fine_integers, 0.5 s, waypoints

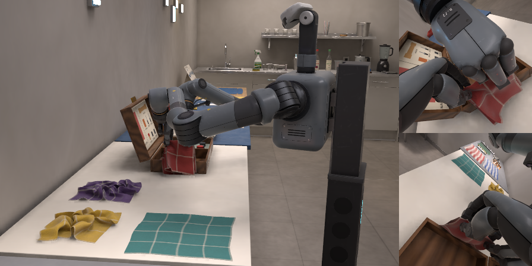R 508 -41 981, 1 0 -100, -29 96 0, 0, tips 17 43 121, 24 57 124, 6 54 123, -14 43 56. L 586 -16 983, -1 -1 -100, -29 96 0, 0, tips 18 -41 122, 24 -57 125, 6 -56 124, -14 -43 56. Base. Camera -206 1616 1415, 36 -91 -21, -93 -37 1
50804,-4065,98130,-4592,30987,43,0,1742,4286,12125,2444,5734,12414,560,5445,12321,-1354,4261,5641,58552,-1572,98266,4594,-30938,64,0,1768,-4056,12214,2438,-5691,12475,560,-5570,12364,-1355,-4270,5622,0,0,0

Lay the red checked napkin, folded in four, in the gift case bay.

53843,-13920,91126,-4593,30989,44,0,1987,6110,11304,2351,4603,11983,560,4539,11836,-1336,4212,5657,61524,-11421,91374,4611,-30971,106,0,1976,-6121,11278,2343,-4383,11941,560,-4618,11904,-1353,-4273,5614,-1,0,-1
